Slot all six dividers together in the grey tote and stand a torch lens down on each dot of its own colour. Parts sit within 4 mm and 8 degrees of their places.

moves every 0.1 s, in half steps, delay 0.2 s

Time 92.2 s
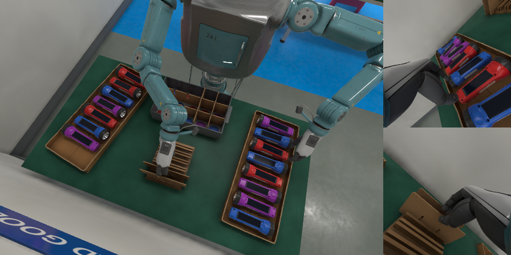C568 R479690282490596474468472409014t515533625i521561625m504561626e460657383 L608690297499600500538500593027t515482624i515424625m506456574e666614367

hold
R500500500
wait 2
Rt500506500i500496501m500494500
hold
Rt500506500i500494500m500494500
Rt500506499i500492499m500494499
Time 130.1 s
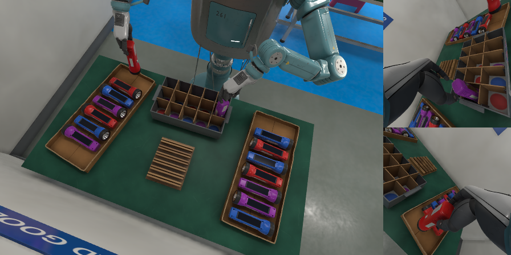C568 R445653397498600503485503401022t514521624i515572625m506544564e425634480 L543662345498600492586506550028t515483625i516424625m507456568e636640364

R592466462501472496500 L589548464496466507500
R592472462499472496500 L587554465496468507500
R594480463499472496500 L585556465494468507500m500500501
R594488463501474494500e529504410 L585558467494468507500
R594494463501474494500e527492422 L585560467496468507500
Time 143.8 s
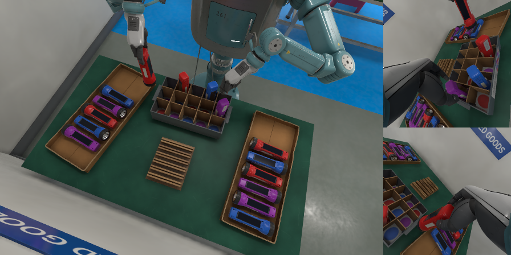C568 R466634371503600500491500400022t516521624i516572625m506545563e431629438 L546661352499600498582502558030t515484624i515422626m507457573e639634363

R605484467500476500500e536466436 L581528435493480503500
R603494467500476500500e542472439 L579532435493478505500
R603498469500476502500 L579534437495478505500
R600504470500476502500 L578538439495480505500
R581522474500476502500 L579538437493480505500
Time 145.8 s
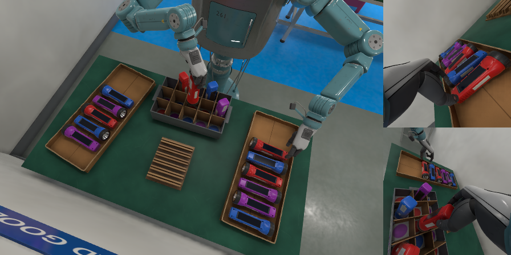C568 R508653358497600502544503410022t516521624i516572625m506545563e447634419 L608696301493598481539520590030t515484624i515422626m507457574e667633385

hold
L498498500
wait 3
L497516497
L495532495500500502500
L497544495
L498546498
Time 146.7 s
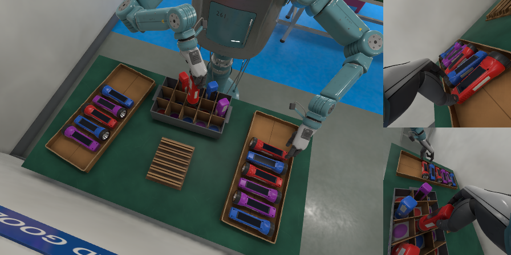C568 R508653358497600502544503410022t516521624i516572625m506545563e447634419 L607697301492598481539520590030t515484624i515422626m507457574e666635384

L498542500
L498534500
L500520500
hold
hold
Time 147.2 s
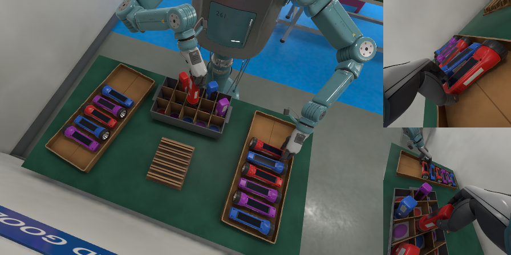C568 R508653358497600502544503410022t516521624i516572625m506545563e447634419 L607708300492598481539520590030t515484624i515422626m507457574e663640384

hold
Lt500495500i500505500
hold
Lt500495500i500506500
Lt500501500i500501500
Lt501497499i501505499m500500499
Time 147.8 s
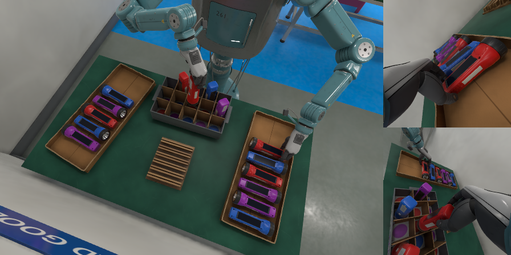C568 R508653358497600502544503410022t516521624i516572625m506545563e447634419 L607708300492598481539521590024t515481624i515426626m507457574e663640384

Lt501496499m500500497
R500504502 L500486500t501495499i501505499
R500512502498500500500 L500464498502500498500t500495500m500500497
R500526502 L498442498507500497500m500500497
R500542502 L498430500509502496500m500500497
R500560502 L498426500509502496500
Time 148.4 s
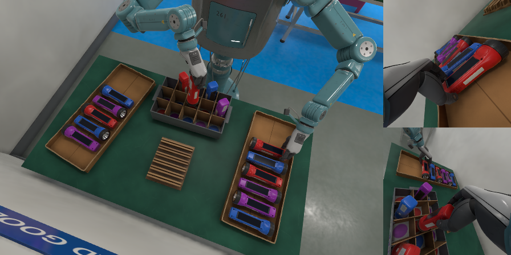C568 R508655358497600501543502410022t516521624i516572625m506545563e447636420 L607703300492598482539519590024t515481624i516428625m507457570e664637383

R500570500 L498426498509500496500
R500572500 L494428499509500496500
R500566500 L483432504511500498500
R500552500 L466444513511500498500
R500536500 L447462519512500501500
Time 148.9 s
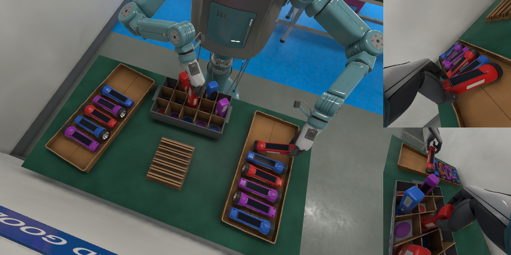C568 R508671358497600502544503410022t516521624i516572625m506545563e447645425 L606684300496599491540510591023t515480625i516428625m507457568e665630381

R500520500 L436480523512500502500e475502474
R498508500 L433492527510500502500
R500508502500500500500 L439502526508500502500
L446508523507502504500
L462510516
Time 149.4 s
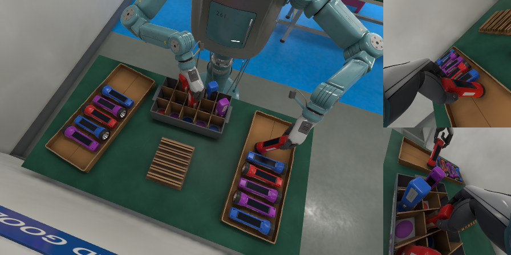C568 R508677358497600501544502410022t515521624i516571625m506545562e447647427 L591677307495600500540502592023t515480625i516428625m507457568e659631375

R500506500 L482510508502500502500
hold
hold
hold
Rt500508499i501492499 Lt501491498i500507499
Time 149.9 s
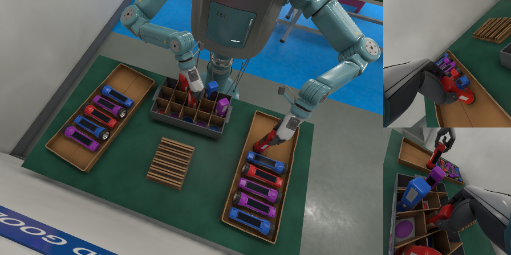C568 R508677358497600500544502410022t515521624i516571625m506545562e447647427 L584677310493600502540501592023t515481625i516428625m507456567e657632374

Rt499500500i500499500 L502504498t502485497i501513498m500499499
R500504500t500499500i500501500 L502480498502504498500t502483496i501514497m500499498
R500500500t500499500i500502500 L500450500500510498500t502483496i502516496m500500497
R500486502t500499500i500502500e495486495 L494418507498514498500m500500497
R500470502t500498500i500503500 L484404519498518498500
R500450500t500497500 L469406538500520498500m500499499
R496440499i500502500m500499502 L458414552500520498500
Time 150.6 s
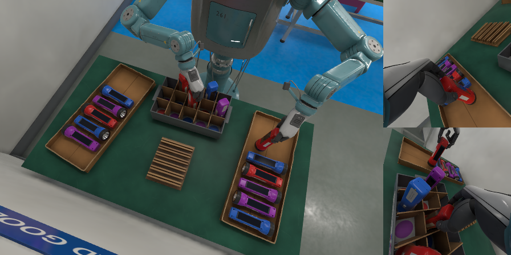C568 R508675358497600501544502410026t515518624i515574625m506545562e446645426 L584665311495600502547500588022t516479624i515429625m507456564e657628372

R477438503498508500500m500499506 L453420559498518498500e483472482
R452448506496516501500i500501500 L450422561498518498500
R424468510494526501500i500501500m500500506 L447424564501518496500
R405492513492534500500m500500506 L445430566501520496500
R397508513492536498500m500500505 L442440570500520498500
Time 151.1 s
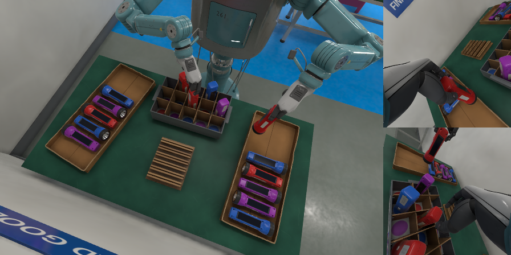C568 R501661359497600499536500407029t515516624i515577625m506543568e441639428 L572643325498600502562500579022t516479624i515429625m507455563e651621367

R395518512492536498500 L439450577498520498500
R397528513492536500500 L436466580498520498500
R399536513492536500500m500500501 L433480584501520496500
R401542512490534500500 L433490586501518496500
R401546512492534500500 L433500584500518498500e435484478
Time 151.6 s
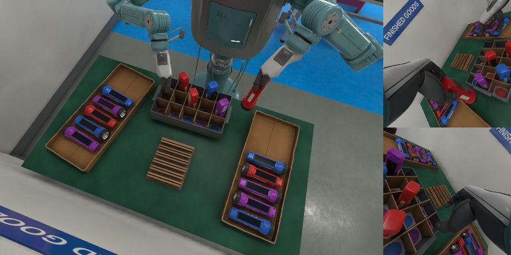C568 R474665362496600492504493400030t515516624i515577625m506543574e431640447 L556630345501600501575499566022t516479624i515429625m507455563e637615359

R403548512492534500500e483498560 L447522566498518498500
R403548512492534500500 L466542546498518498500t500483497m500500499
R403548512492534500500 L483556523500514498500
R405550513492534500500 L494560507500512498500
R412558510492532500500 L500560500500510498500
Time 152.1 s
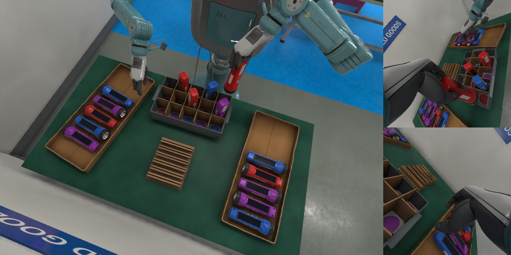C568 R448678365494599486473485405030t515516624i515577625m506543574e427641463 L543635362504600499585497553022t515479624i515429625m507455563e626617356

R422566510494528501500 L500558500500510500500
R449564508496518501500 L500554500500510500500
R475556503498508502500 L500548500500508500500
R494534501 L500528500
L500510500500502500500
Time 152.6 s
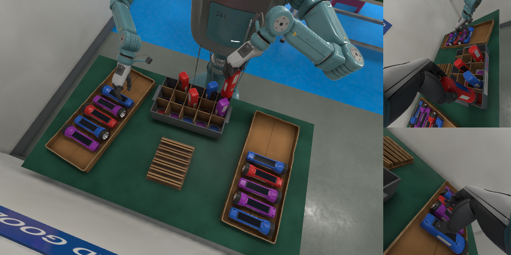C568 R429693367490598483452480415030t515516624i515577625m506543574e428645468 L543650363505600499589496545022t515479624i515429625m507455562e630626358

hold
R500500500500502500500
hold
R500500500500500500500
R500508500
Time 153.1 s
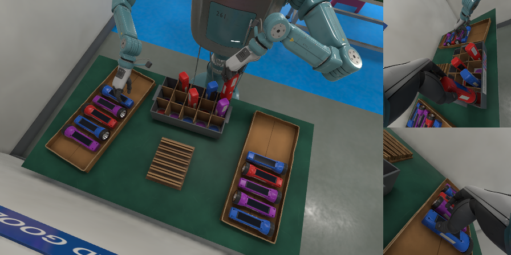C568 R428696367489598482451480415030t515516624i515577625m506543574e429646468 L543653363505600499590496543022t515479624i515429625m507455562e630627358

R500522500500502500500
R500534498498502500500
R498540498
R498542500e507512495
R500538500
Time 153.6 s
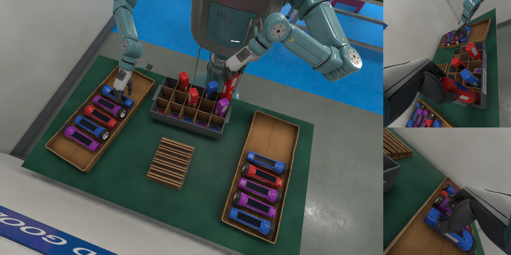C568 R428701367489598482450479416030t515516624i515577625m506543574e430649468 L543653363505600499590496544022t515479624i515429625m507455562e630627358

R500524500
R502512500
R500502500
hold
hold
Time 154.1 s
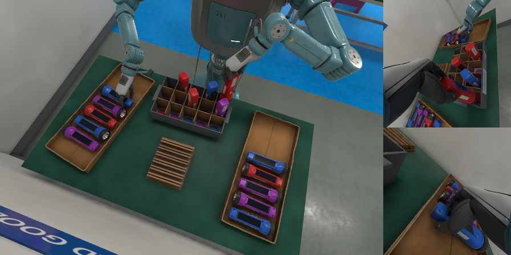C568 R428708367489598482450479416030t515516624i515577625m506543574e431651467 L543653363505600499590496544022t515479624i515429625m507455562e630627358

Rt500505500i500496500
hold
Rt500505500i500495500
Rt500504500i500499500
Rt500503500i500497500m500500499
Rt500504499i500496499m500500497
R500488500502500500500t500505499i500494499 L500500500
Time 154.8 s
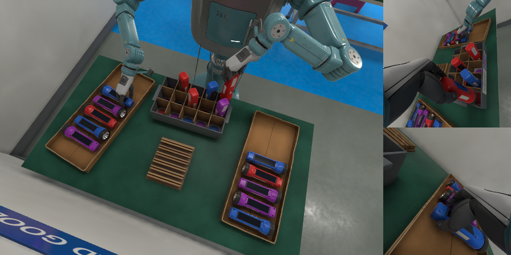C568 R428708367489598482450479416024t515520625i515574625m506543574e431650467 L543653363505600499590496544022t515479624i515429625m507455562e630627358

R498464500504502499500m500500497 L502502500500500502500
R498442498507502495500m500500497 L502506500501500504500
R500430498507500495500m500500497 L502512502
R498426498509500496500m500500497 L500526502
R498426498509500494500 L498542500500500502500
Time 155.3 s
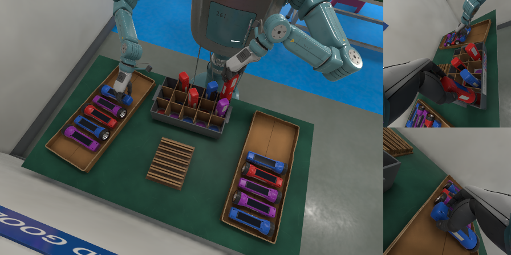C568 R428697367491599486449483415023t515520624i515573625m506544569e429646466 L543654363503600499590498544022t515479624i515429625m507455562e632628359

R494426501509500494500 L500558500t502483496
R482430506511500496500 L502570500
R468444516511500498500 L502572500
R452464525511500498500 L500566500
R442482533513500499500 L500552500
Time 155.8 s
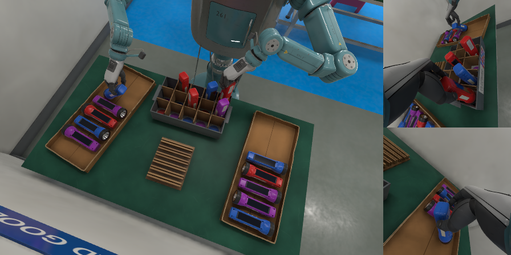C568 R425679369495600495449493414023t515520624i515573625m506543567e426638464 L543669363502600500590498544022t515479624i515429625m507455562e635636362

R437492536512500501500 L500536500
R440500534510500502500e491472523 L500520500
R449506530505500503500e493478523 L500508500
R465508521
R483508511502502502500
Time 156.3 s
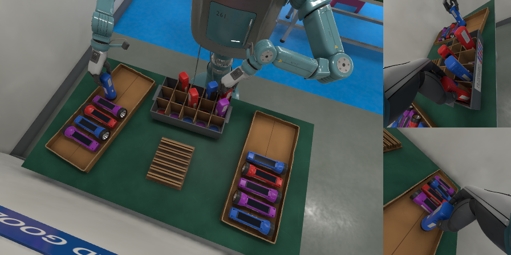C568 R409677378494600503449500414023t515520624i515573625m506544567e424631470 L543677363502600499590499544022t515479624i515429625m507455562e636640364

hold
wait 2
Rt500509499i501492499 Lt501491499i501508499
R502500498500498500500t500514497i502486497m500501499 L500506500t500499500i500500501
R500476498500492498500t500516497i502485497m500501498 L500504500t500501500i500499500
R502446498500486498500i502484497m500500497 L500500502t500501500i500499500
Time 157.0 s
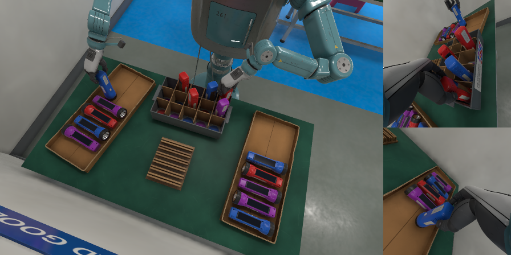C568 R407677379493600504448500414022t515521624i515572625m506544567e423631471 L543677363502600499590499544023t515480624i515428625m507455562e636641364

R516418499502480498500t501516497m500500497 L502488502t500502500i500498500
R538410502502474498500 L500470500t500502500i500497500e496478491
R565418504501472496500m500501499 L500450500t500503500i500497500
R585434506501472496500 L500440498500498500500m500501503
R595444506503474497500 L508440481500494500500i500498500m500501506
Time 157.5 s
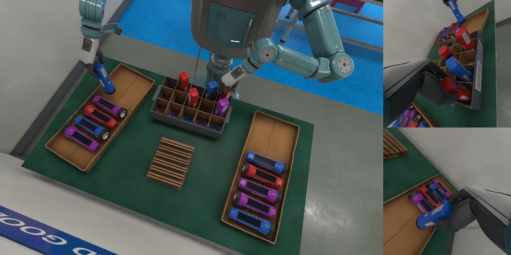C568 R413660379494600504464501407022t514522624i516572625m506544563e422625471 L543673363502600499590499544028t515483624i515425626m507455562e635637363

R597444504503474497500 L520448461498488502500
R597444504501474496500 L534468436495480505500m500500506
R597444504501474496500 L542490419494474507500m500500506
R597446506503474497500 L547510412494472507500m500500505
R597446504503474497500 L545520412494472507500
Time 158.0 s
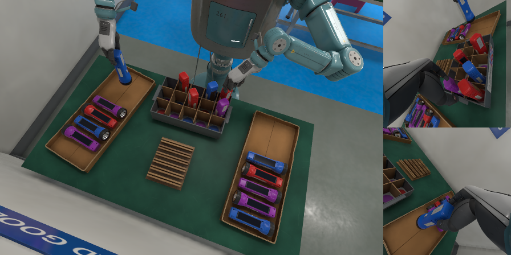C568 R438645381496600504487503401022t514522624i516572625m506545563e422624466 L548661353500600497585502553030t515484624i515422626m507456570e641631363

R599448505503474497500 L545530413493474505500
R599452507503472495500e511486441 L544536417493474505500m500500501
R603464508503472495500e512486441 L544542419492474507500
R603478506501474496500 L541548421494474507500
R585508504501474496500 L541550423495474505500
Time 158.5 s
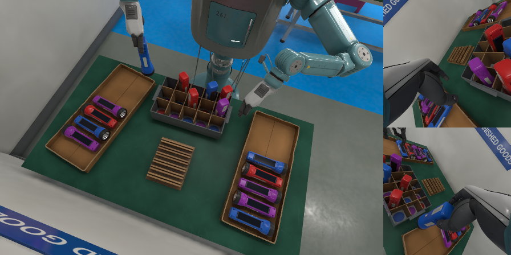C568 R464631382498600505512505401022t514522624i516572625m506545563e425621450 L559668330496600492569509572030t515484624i515422626m507456574e649634369

R559536502503476497500 L539550422493476505500e506512509
R530554502503480497500 L539548422493476505500
R510560502501484496500 L541550425493476505500
R500562500500486498500 L535560432495478505500
R498560500500486498500t502516496 L529568443495480505500
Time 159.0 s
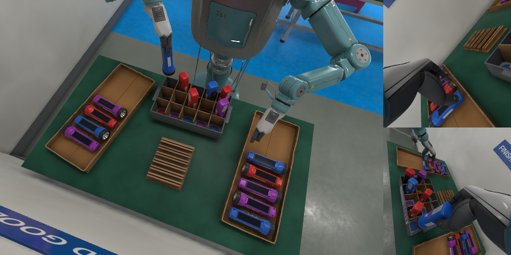C568 R481638383499600506533506406022t514522624i516572625m506545563e427626446 L570681309493599485550516585030t515484624i515422626m507456574e650638371

R498556500500486498500 L520564463495488503500
R500548500500488498500 L510552484498494502500
R500528500 L503528497
L500510500
hold
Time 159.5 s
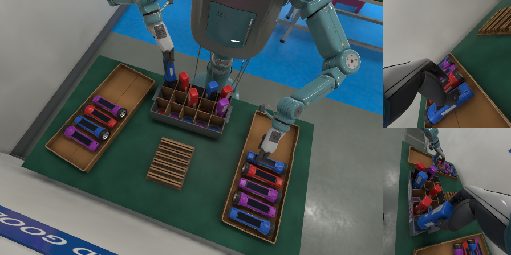C568 R481652383500600507544506410022t515522624i516572626m506545563e427632452 L576696298492598482539520590030t515484624i515422626m507456574e647644372

hold
L496524499
L493546496498502502500
R500500500 L495556497
L498548500
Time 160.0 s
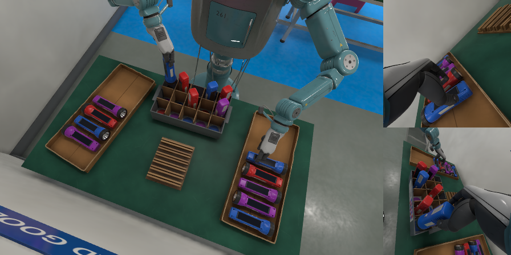C568 R480653383500600507544506410022t515522624i516572626m506545563e427632452 L575700298492598482539520590030t515484624i515422626m507456574e646647372

Rt502515497 L500530500
L500512500
hold
hold
hold
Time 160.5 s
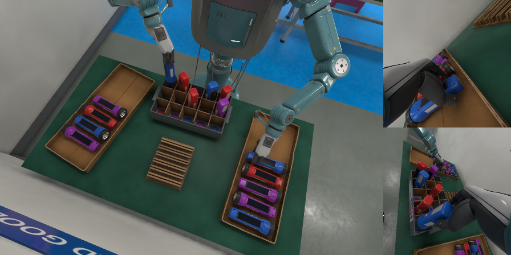C568 R480653383500600507544506410022t515522624i516572626m506545563e427632452 L575708297491598481539521589030t515484624i515422626m507456574e644650373

Lt500495500i500506500
hold
Lt500495500i500506500
Lt501500500i500502500
Lt501496499i501506499m500500499
Lm500500497
L500486500502500498500t500494499e504486493
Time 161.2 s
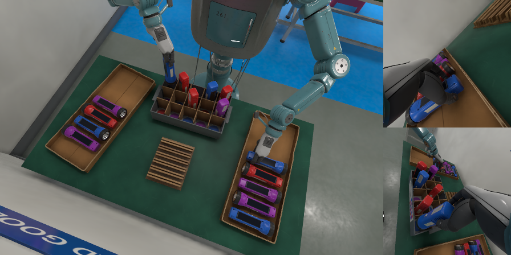C568 R480653383500600507544506410022t515522624i516572626m506545563e427632452 L575708297492598481539521589025t515481624i515427626m507456574e644650373

R500500500498500502500 L500462498504500499500i500505499m500500497e507474487
R500502500495500503500 L498442498507500497500m500500497e507466485
R498502500495500503500 L498432498509500496500m500500497
R500506502 L498426498509500496500m500500497
R500512500498500502500 L498424498509500496500
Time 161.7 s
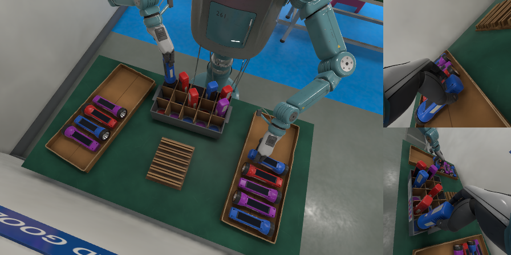C568 R480653383498600504544504410022t516522624i516572626m506545563e426632453 L575697297494599485540516590024t515481624i515428625m507456569e645643370

R500524500498500502500 L503426495509500496500
R500540500 L515430489509500494500
R500558500 L532444482510500492500
R500570500 L550462476508500491500
R500570500 L561480472506500491500
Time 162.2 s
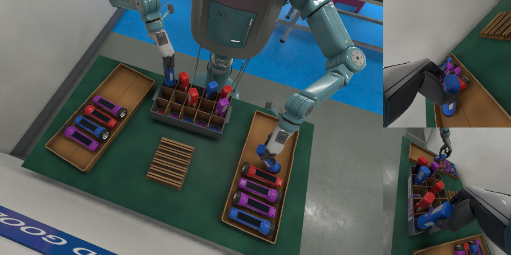C568 R480662383498600503544504410022t516522624i516572626m506545563e427636456 L578679295499600493540507591024t515481624i515428625m507456567e645635367

R500564500 L565492471506500491500
R500552500 L563500473504500491500
R500538500 L554506475
R500520500 L538508484499500496500
R500508500 L518506494
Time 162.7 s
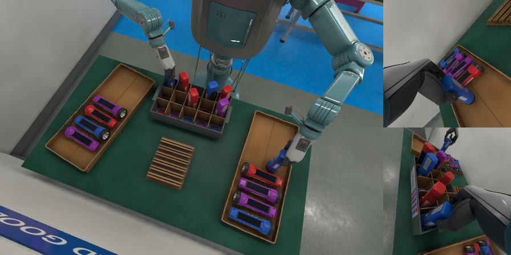C568 R480677383498600503544504410022t516522624i516572626m506545563e428641460 L594677288506600497540500591024t515481624i515428625m507456567e648631367

hold
R500506500500500500500
hold
Rt501511498i501488497 Lt500493499i501506499
Rt500504499i500496499 Lt500488498i501511498
R500504500t500499500i500501500 L500500498t501483497i502516497m500500498
Rt500499500i500501500 L500476500500502500500i502516496m500500497
R500498500t500499500i500502500 L498448502502506500500e503474495
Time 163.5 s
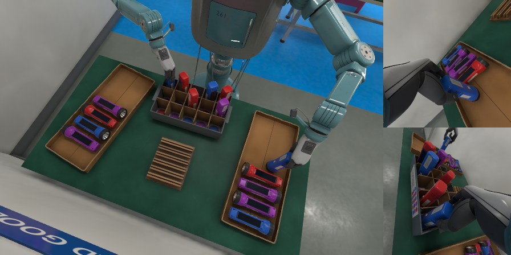C568 R480678383498600502544503410023t516521624i515573625m506545563e428641460 L597677287507600497540500591023t515480624i515429625m507456567e648631367

R500484502t500498500i500503500 L486418507502510500500m500499498e502464492
R500468502t500496500i500504500 L472408518502512500500
R500450500t500497500m500500501 L450418534502514500500
R496440499m500499505 L431434547502514500500
R475440495498508500500m500500506 L423444553502512500500
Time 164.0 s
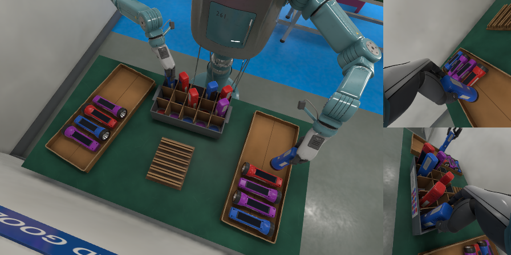C568 R480673383498600502544503410029t516517624i515577625m506545563e427640459 L593660290506600498547499588023t515480624i515429625m507455563e648624365

R449448491496516499500m500500506 L421444555502512502500
R421476487494526501500m500500505 L421444555502512502500
R403508484492532500500m500499505 L421446555502512500500e465476480
R395528482490536500500 L423446553502512500500
R394536481490536500500 L423446553504512501500
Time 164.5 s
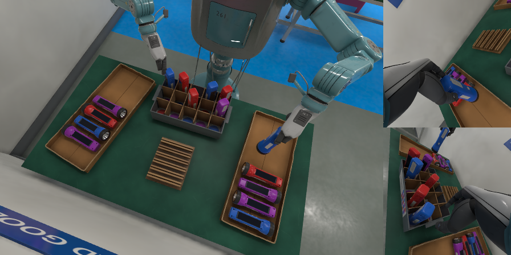C568 R468662381498600499531500405030t515516624i515578625m506544571e424633465 L572645304505600498557499582023t515480624i515429625m507455563e641620361

R395536482492536500500 L421450555504514501500
R397538484491534502500 L419454556502514500500
R397538482489534502500 L416464558502512502500
R395538482490536500500 L413472561502512502500
R397538482490536500500e501504504 L411482561502514500500
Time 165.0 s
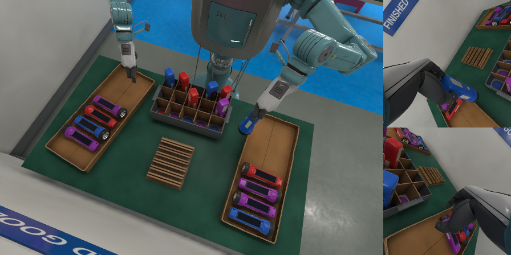C568 R440671376496600492499492400030t515516624i515578625m506544574e424632474 L551632319505600499566497575023t515480624i515429625m507455563e627614356

R397538482491536502500 L411490561502514500500
R397538482491534502500 L411496563502512502500e431486496
R400540481490534500500 L411500563502512502500e429486499
R404548482490534500500 L411500563502512500500e426490503
R415558484492530500500 L411500561504512501500e423492506
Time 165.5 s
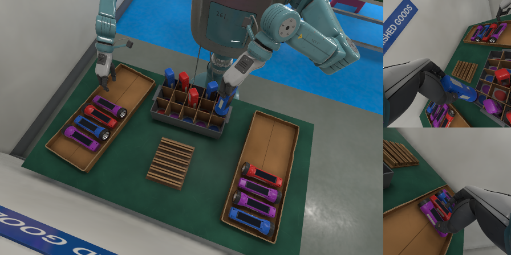C568 R412681371493599486467484407030t515516624i515578625m506544574e425636473 L528629335504600500575497567023t515480624i515429625m507455563e608611354

R443562488496520501500 L411500561503512503500e422492510
R473556494498510502500 L411500563502514502500e421492516
R493534496 L411500563502514502500e418490521
L415502562502512502500e423492525
R502502500 L435524547502512502500e445508519
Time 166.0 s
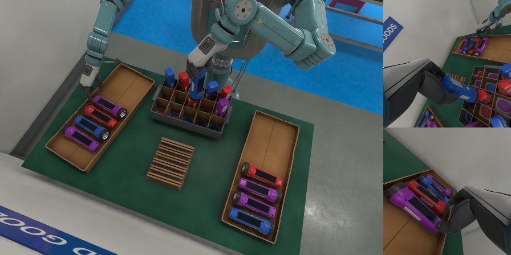C568 R396695368490598482450480416030t515516624i515578625m506544574e428643468 L504629352503600502582496557023t515480624i515429625m507455563e587608358

R502500500 L457544530502512502500
L479556514502510502500
L493558505500508502500
L500560500500506500500
L502558500502506500500
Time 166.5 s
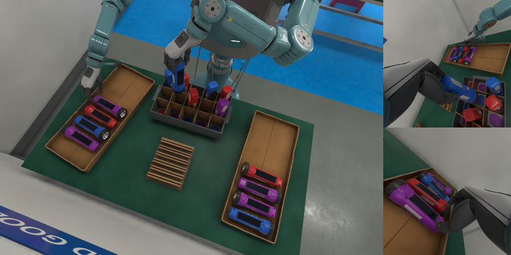C568 R396696368490598482450479416030t515516624i515578625m506544574e428643468 L491638361502600503587497549023t515480624i515429625m507455563e580614360

L502554498502506500500
L500548498500506500500
L500528500
hold
hold
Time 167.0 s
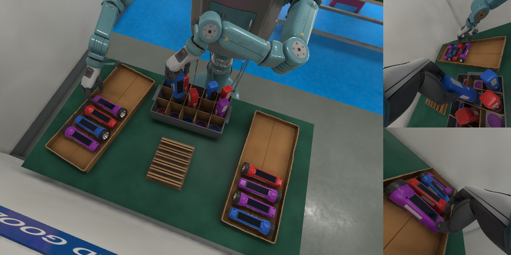C568 R396696368490598482451479416030t515516624i515578625m506544574e428643468 L491653361502600503590496544023t515480624i515429625m507455563e582622360

hold
R500516500500502500500
R498530498 L500500500
R498540498
R500542500
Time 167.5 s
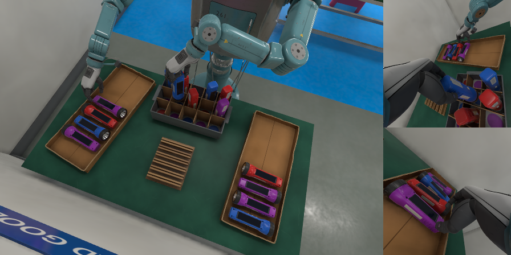C568 R396698368490598482450479416030t515516624i515578625m506544574e429645467 L491653361502600503590496544023t515480624i515429625m507455563e582622360

R500538500
R500532500
R500520500
hold
hold
